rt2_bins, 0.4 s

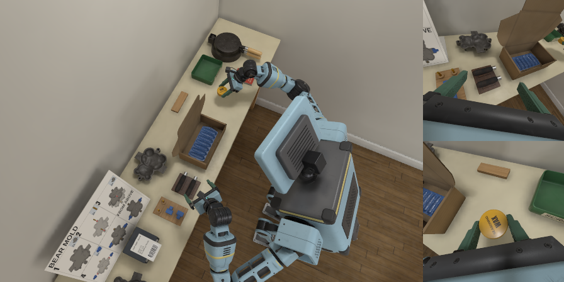R 642 -377 104, 52 35 -78, 57 -82 1, 56. L 526 204 172, 66 -44 -61, -54 -84 1, 110. Base. Camera 387 495 1399, 13 -40 -91, -92 -40 4

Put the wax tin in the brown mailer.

0 124 204 131 127 128 179 148 121 105 110 127 121 87 0 128 128 128
